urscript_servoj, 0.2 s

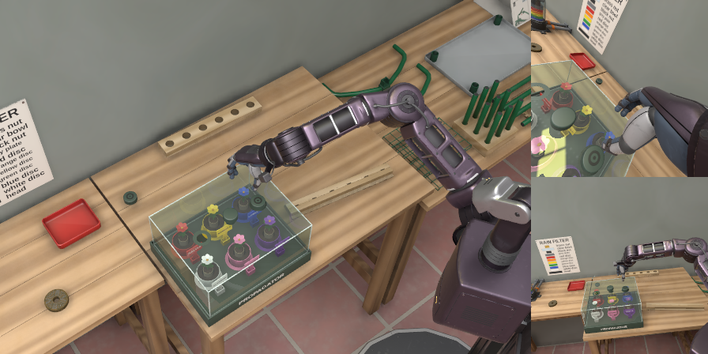R joints 125 23 -116 81 -92 67 -100, 613 -78 225, 6 12 -99, 94 -33 2, 48, tips 13 9 104, 20 69 106, 5 70 105, -8 34 55, -18 33 50. Torso joints 515. Base. Camera 300 825 1511, 17 -58 -80, -95 -32 3
servoj([2.1823, 0.4024, -2.0327, 1.4224, -1.6133, 1.1767, -1.7482])
rq_move(104)
set_thumb([0.013, 0.009, 0.104])
set_index([0.020, 0.069, 0.106])
set_middle([0.005, 0.070, 0.105])
set_ring([-0.008, 0.034, 0.055])
set_little([-0.018, 0.033, 0.050])
set_torso([0.515])
set_base([0.000, 0.000, 0.0000])

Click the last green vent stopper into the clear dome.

servoj([2.1775, 0.3949, -2.0327, 1.4119, -1.6123, 1.1764, -1.7515])
rq_move(105)
set_index([0.020, 0.070, 0.106])
set_ring([-0.009, 0.034, 0.055])
set_little([-0.017, 0.033, 0.049])
set_base([0.016, 0.007, -0.0017])
